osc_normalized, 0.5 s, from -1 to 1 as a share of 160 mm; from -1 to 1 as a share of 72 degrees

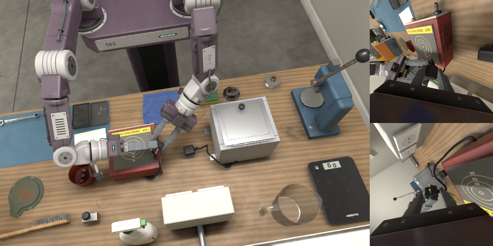R 526 -23 162, -9 93 -36, -35 -37 -86, 51. L 517 2 155, 41 -68 -61, 44 73 -52, 35. Camera 898 77 1016, -45 2 -89, 15 99 -5

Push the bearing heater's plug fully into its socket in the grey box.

[0.002, -0.054, 0.025, 0.000, 0.000, 0.000, 0.05, 0.000, 0.000, 0.000, 0.000, 0.000, 0.000, 0.55]
